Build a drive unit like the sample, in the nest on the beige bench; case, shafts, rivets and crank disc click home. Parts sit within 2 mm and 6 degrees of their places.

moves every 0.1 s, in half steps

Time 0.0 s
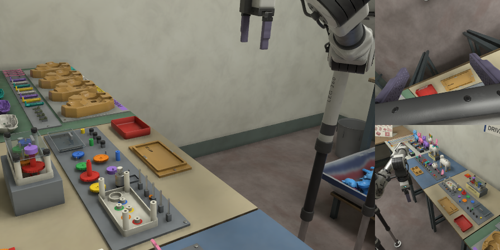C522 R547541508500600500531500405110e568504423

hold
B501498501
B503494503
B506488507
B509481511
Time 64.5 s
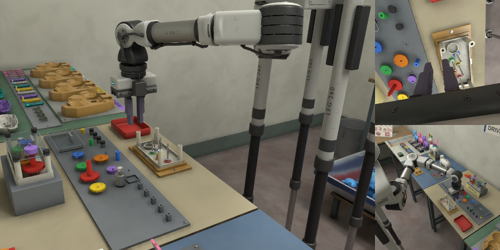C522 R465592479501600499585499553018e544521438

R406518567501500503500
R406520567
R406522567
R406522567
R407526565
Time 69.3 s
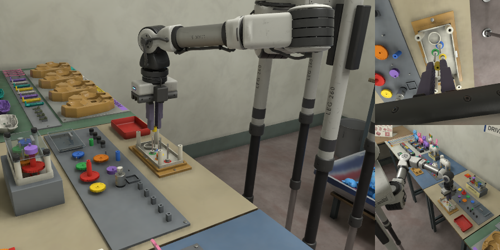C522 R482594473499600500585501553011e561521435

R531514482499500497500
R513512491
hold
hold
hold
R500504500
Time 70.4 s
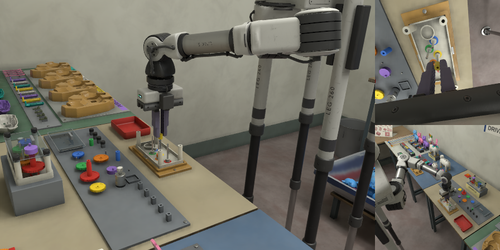C522 R485598472500600499585500553011e565523435

R500538500
R500546500
R500538500
R500526500
R501514498
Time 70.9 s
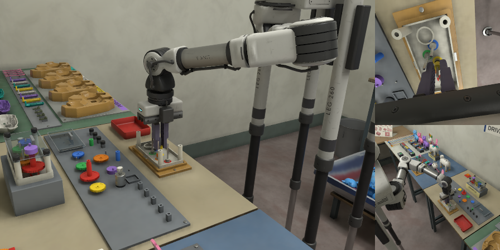C522 R485607472500600499585500552011e564527434

R500508500
R500504500
hold
hold
R500500500
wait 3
R500500500500500500511
hold
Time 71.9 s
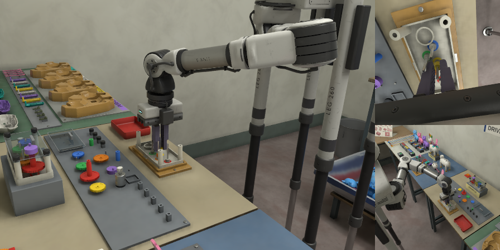C522 R485608472500600499585500552013e564527434

hold
hold
R500496500
R500486500
R500468500
R500442500
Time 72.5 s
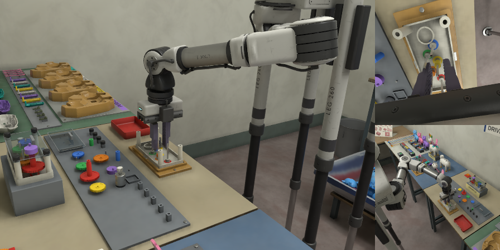C522 R485605472500600499585500553022e564526434

R498418499500502500500
R490400502500506500500
R473406509500512500500
R446436518500524500500
R423472524500534500500
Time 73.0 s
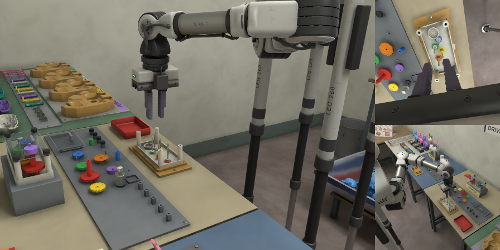C522 R480584473500600499589501545022e561516436

R413502526500538500500
R413522526500540500500
R413534526500540500500
R413542526500540500500
R413550526500538500500
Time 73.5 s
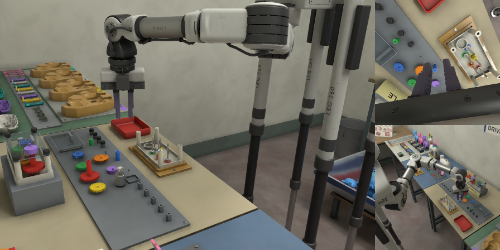C522 R458589480501600500599499512022e538522439

R415554527501538503500
R418556526501538503500
R426554523499534502500
R437548518499528502500
R454540513499520502500
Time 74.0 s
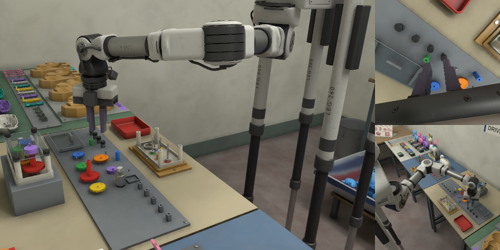C522 R439603486501600500598499482022e519531446

R474530507499512502500
R489520504
hold
hold
hold
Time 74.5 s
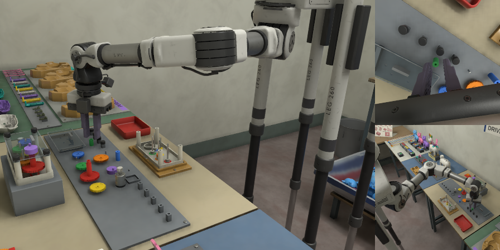C522 R435607487500600499597500477022e516534448

hold
R498500499500504500500
R497502501500506500500
R496504503500510500500
R496504503500510500500
R496502500500510500500
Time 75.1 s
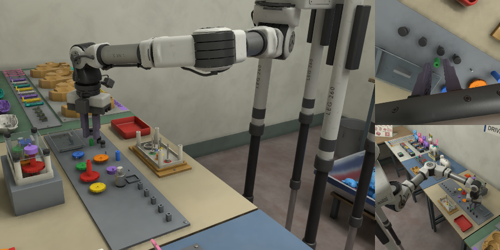C522 R435608487500600500596500471022e515534449

R497502501
R500506500
R500512500
R500512500
R499510502
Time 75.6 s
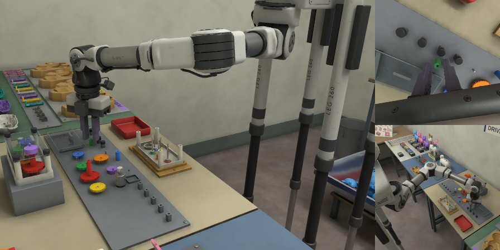C522 R434610487500600500595500469022e515535449

hold
R500502500
hold
hold
R500500500500502500478
hold
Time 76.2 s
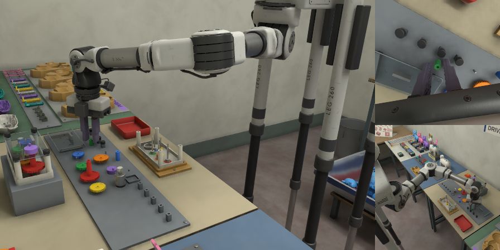C522 R434610487500600499595500468022e515536449

hold
hold
hold
hold
R500494500
R502484501
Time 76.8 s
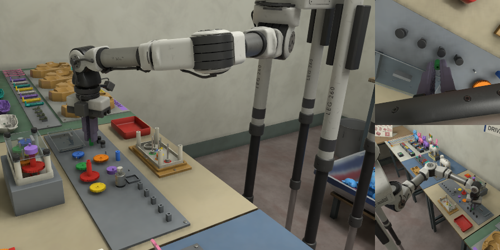C522 R434609487500600500595500468010e515536449

R508464497500496500500
R519442494500490500500
R536430487500480500500
R558432482501472498500
R572446478501466498500
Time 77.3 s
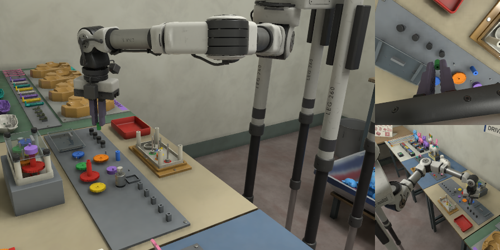C522 R443595484500600500599500483010e522528445

R577462476501462498500
R577476476501462498500
R577486476501462498500
R577492476501462498500
R576498478501462498500
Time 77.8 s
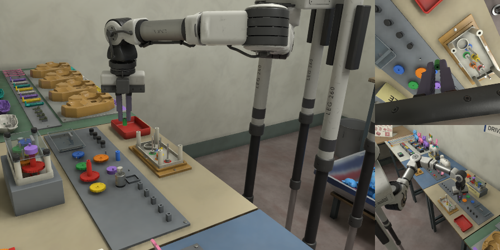C522 R462590478500600500599500516010e540521439

R574502477498462499500
R571508479498464499500
R563510480500470500500
R553512484501474498500
R535514488501482498500
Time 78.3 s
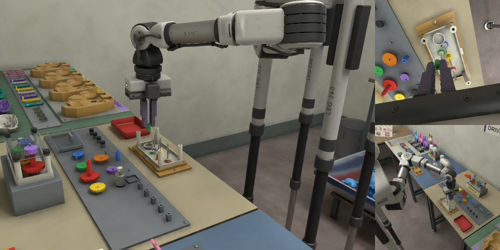C522 R478592474500600499591500542010e557519436

R519516494501490498500
R508512497500496500500
hold
hold
hold
R500504500
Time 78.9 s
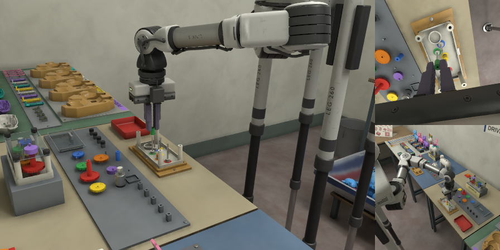C522 R480594473501600500589500545010e560520435

R500506500
R500510500
R500514500
R500520500e497518496
R500526500
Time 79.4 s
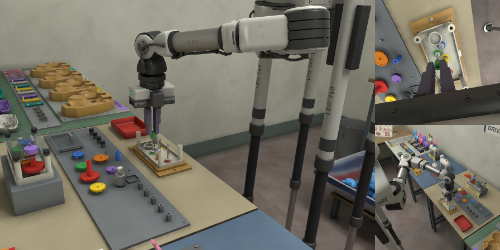C522 R479597473500600500589500545010e559522435

R500536500
R500544500
R500538500
R500526500
R500514500
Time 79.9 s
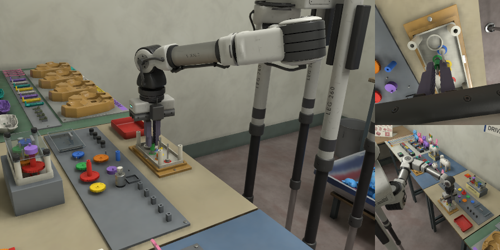C522 R479606473501600499590500545010e558526434

R500508500
R500504500
hold
hold
R500502500500500500510
R500502500500500500508
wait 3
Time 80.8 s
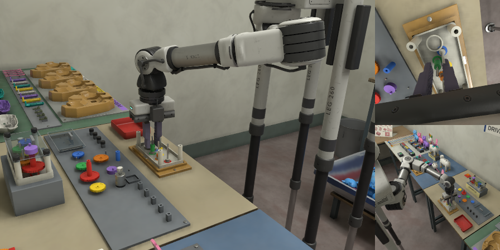C522 R479607473501600499589500545018e558527434

hold
R500494500
R500482500
R500458500
R500432500
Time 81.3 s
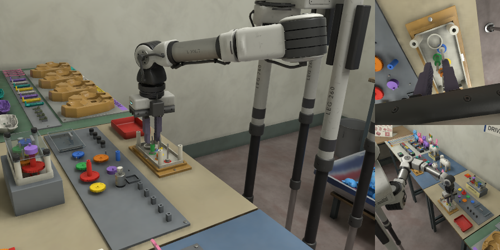C522 R479601473500600499589500545018e558525434

R481430493
R449454481
R422496472
R412532470
R424550473
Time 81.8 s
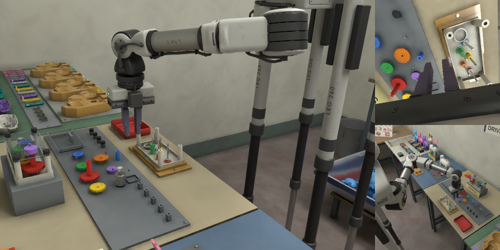C522 R465597468501600500589499545018e549523436

R439552479
R458544486
R478532491
R491518496
R498508499
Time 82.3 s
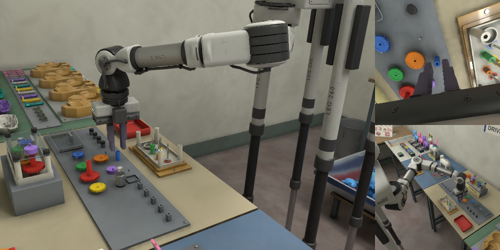C522 R458606465501600500589499545018e541529437

hold
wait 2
R501500498500500500504
hold
hold
R500506500
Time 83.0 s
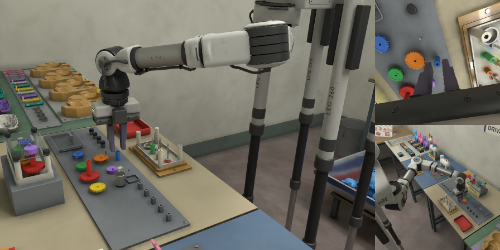C522 R458606465501600499589499545018e541529437

R500514500
R499516502
R499512502
hold
hold
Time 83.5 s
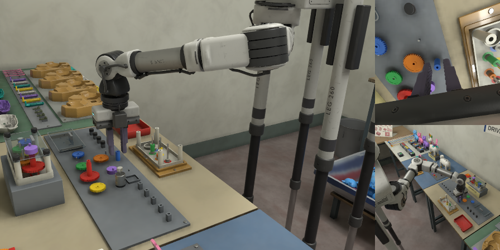C522 R458608465501600499589499545022e541531437

hold
hold
hold
R500500500500500500478
hold
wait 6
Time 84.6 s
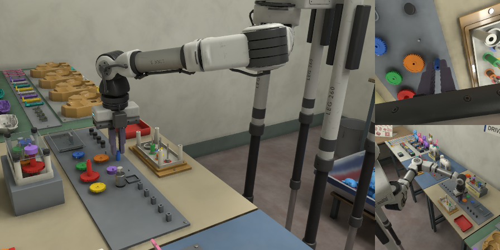C522 R458608465501600499589499545011e541531437

R500494500
R500484500
R504464502
R511442505
R529430514
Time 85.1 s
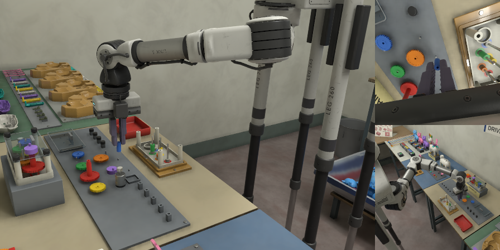C522 R459600466501600499589500545011e542527437

R555430529
R573446541
R582466545
R574488544
R563500536
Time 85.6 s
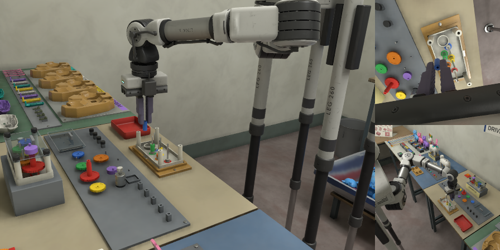C522 R476590476500600499590500545011e555518436

R543510526
R524514514
R508514506
hold
R500502500
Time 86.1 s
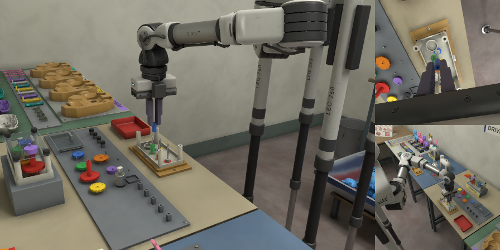C522 R480592479500600499589500545011e558519436

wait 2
R500502500
R500506500
R500510500
R500512500
R500518500
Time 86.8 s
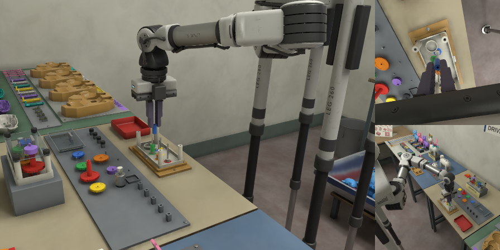C522 R480594479501600500589500545011e558519436

R500526500
R500538500
R500544500
R500538500
R500526500
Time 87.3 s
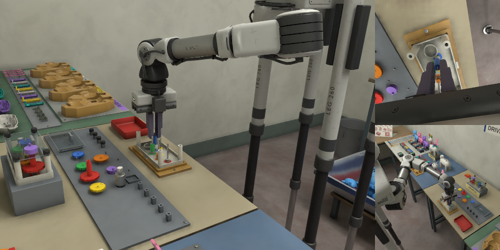C522 R480603479501600499590500545011e556524435

R500514500
R500508500
R500504500500498500500
hold
hold
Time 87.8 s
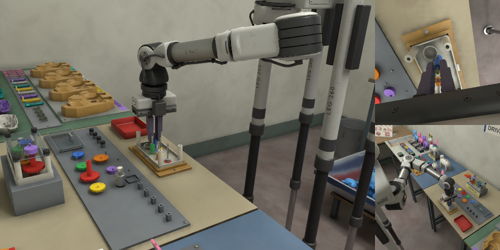C522 R480605479500600499589500545011e556525435

R500502500500500500510
R500502500500500500507
hold
hold
R500500500
R500490500
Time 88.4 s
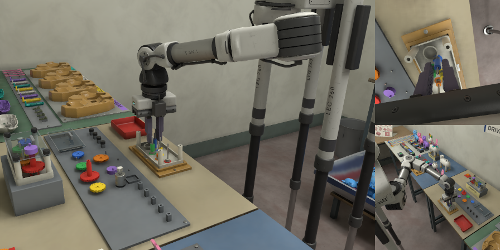C522 R480605479501600499589500545018e556525435

R501474498
R501450498e513482502
R497434492500496500500
R484446461500474500500
R470470425500450500500
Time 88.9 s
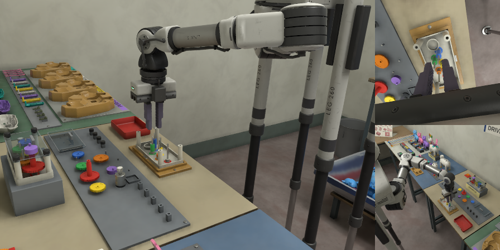C522 R479594476500600499586500551018e558520435

R463494403500436500500
R463504399500432500500
R463512399500432500500
R462514401499432502500
R465518404497436501500
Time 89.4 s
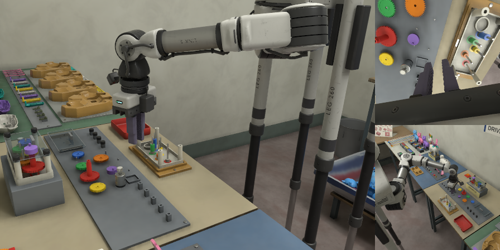C522 R471594451501600500545500590018e558521435

R469518411497440501500
R472520426500450500500
R478518442500462500500
R487518464500478500500
R495516484497490501500
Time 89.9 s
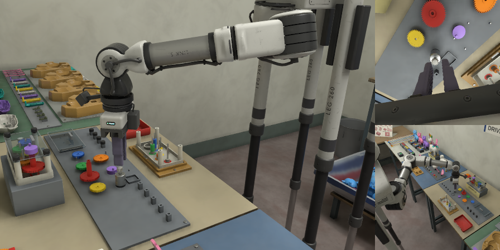C522 R465599434501600500507500600018e553524435

R497510496
hold
R500500500500500500500
hold
hold
R500500500500500500516
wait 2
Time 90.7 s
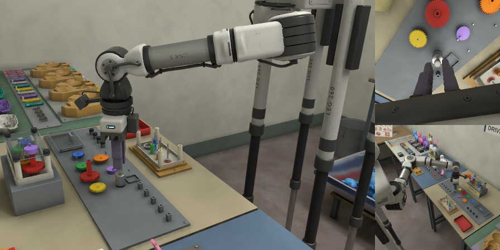C522 R465600434501600499505501600018e553525435

hold
hold
hold
R500506500
R500516500
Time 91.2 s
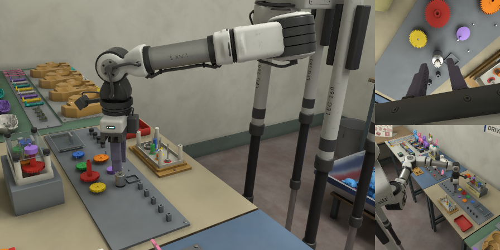C522 R465601434501600499506501600034e553525435

R500528500
R500536500
R500534500
R500524500
R500514500
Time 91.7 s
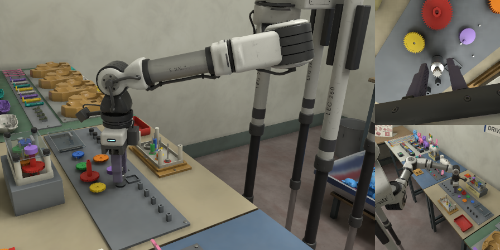C522 R465608434501600499506501600034e552528435

hold
hold
hold
R500498500500500500466
hold
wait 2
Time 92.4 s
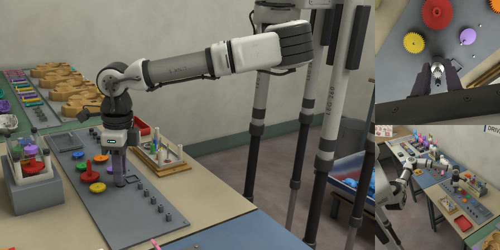C522 R465609434501600499506501600023e552529435

hold
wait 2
R500490500
R502476505
R505456522
R510442543
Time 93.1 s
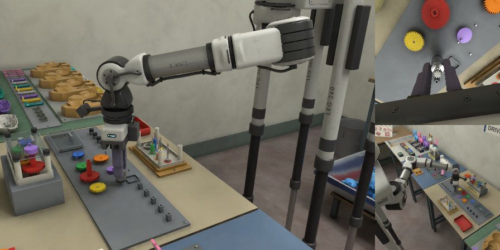C522 R465604435501600499505501600022e553526435

R516432562
R522430573
R522430582
R523432585
R523438589
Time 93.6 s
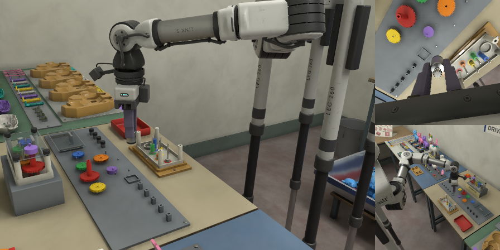C522 R469587453500600499505501600022e557514437

R523446592
R525458597e496492503
R525474597e491516496
R522514587e481528493
R516554566
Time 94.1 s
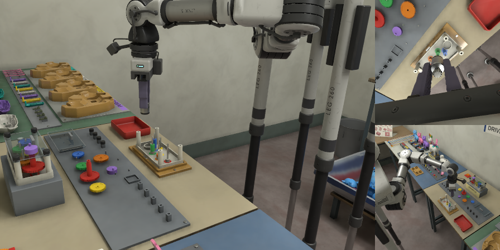C522 R475579477500600499505501600022e556512438

R510582538
R504590515
R501582503
R500566500
R500542500
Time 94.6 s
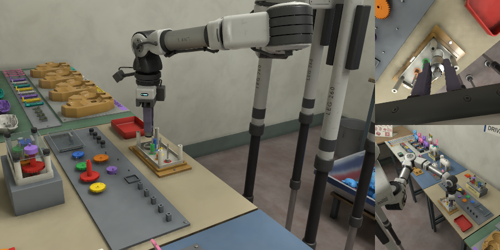C522 R476599482501600499505501600022e551521436

R500526500
R500512500
hold
hold
R498504499
R498508499
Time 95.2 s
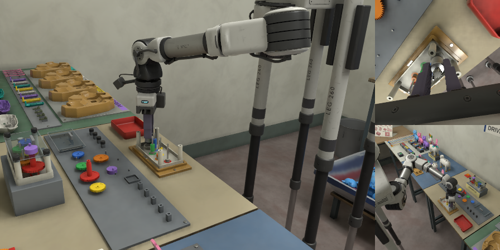C522 R476603482500600499506501600022e550523436

R497510501
R500508500
R500510500
R500512500
R500514500e500516500
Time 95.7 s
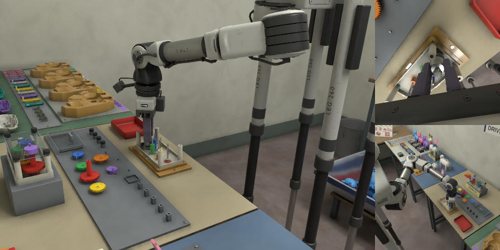C522 R476605482501600499506501600022e550524436

R500514500
hold
hold
R498502499500500500510
R498502499500500500505
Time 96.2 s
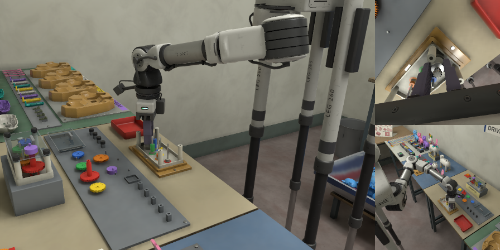C522 R476607482501600499506501600022e550526436

hold
hold
hold
hold
hold
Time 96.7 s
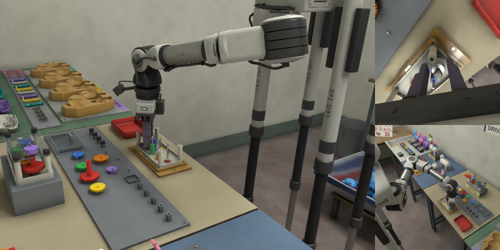C522 R476607482501600499506501600032e550526436

hold
hold
hold
hold
R502488501
R502472501
